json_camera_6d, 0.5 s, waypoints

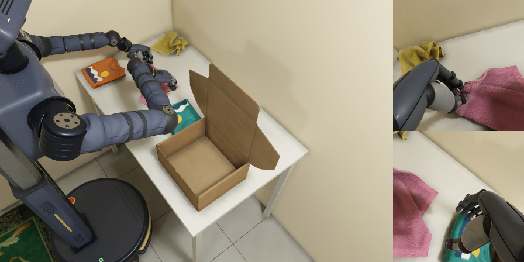R -153 -193 1427, 0 58 82, 84 -44 31, 56, tips 15 11 125, 21 82 125, 4 82 125, -12 83 122, -27 85 109. L -239 -332 1592, 32 77 55, -74 57 -36, 2, tips 17 -36 124, 21 -54 126, 4 -52 125, -13 -48 122, -28 -49 110. Base. Camera 1933, 0 -59 -81
{"right": {"position": [-0.153, -0.193, 1.427], "rotation": [-0.539, -0.688, 0.487, 0.843, -0.439, 0.312], "gripper": 0.056, "thumb": [0.015, 0.011, 0.125], "index": [0.021, 0.082, 0.125], "middle": [0.004, 0.082, 0.125], "ring": [-0.012, 0.083, 0.122], "little": [-0.027, 0.085, 0.109]}, "left": {"position": [-0.239, -0.332, 1.592], "rotation": [0.593, 0.291, -0.751, -0.738, 0.570, -0.361], "gripper": 0.002, "thumb": [0.017, -0.036, 0.124], "index": [0.021, -0.054, 0.126], "middle": [0.004, -0.052, 0.125], "ring": [-0.013, -0.048, 0.122], "little": [-0.028, -0.049, 0.110]}, "base": [0.000, 0.000, 0.000]}

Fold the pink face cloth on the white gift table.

{"right": {"position": [-0.137, -0.220, 1.465], "rotation": [-0.603, -0.672, 0.430, 0.797, -0.499, 0.339], "gripper": 0.056, "thumb": [0.015, 0.011, 0.125], "index": [0.021, 0.082, 0.125], "middle": [0.004, 0.082, 0.125], "ring": [-0.012, 0.083, 0.122], "little": [-0.027, 0.084, 0.109]}, "left": {"position": [-0.240, -0.332, 1.592], "rotation": [0.466, 0.333, -0.819, -0.837, 0.465, -0.287], "gripper": 0.000, "thumb": [0.016, -0.047, 0.121], "index": [0.020, -0.048, 0.123], "middle": [0.005, -0.050, 0.124], "ring": [-0.013, -0.047, 0.122], "little": [-0.027, -0.049, 0.110]}, "base": [0.000, 0.000, 0.000]}
